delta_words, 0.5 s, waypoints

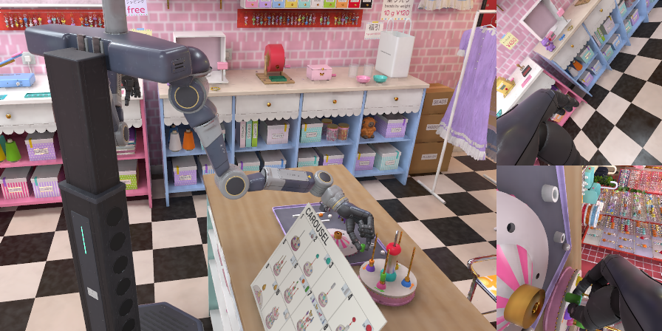R 374 798 1079, 4 55 -84, 100 0 5, 2, tips 15 33 124, 16 56 126, 7 44 69, -10 40 61, -22 40 56. L -469 569 1752, 0 100 -1, -16 -1 -99, 96, tips 15 12 123, 21 -106 124, 4 -106 125, -13 -107 122, -28 -104 102. Base. Camera 858, 1 44 90, 100 -3 0

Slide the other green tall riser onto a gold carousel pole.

R right 36 up 97 near 31 ccw 5 tipright 1 close 2t502504499i500495499m500500499r500501499l501500499 L right 0 B500500500
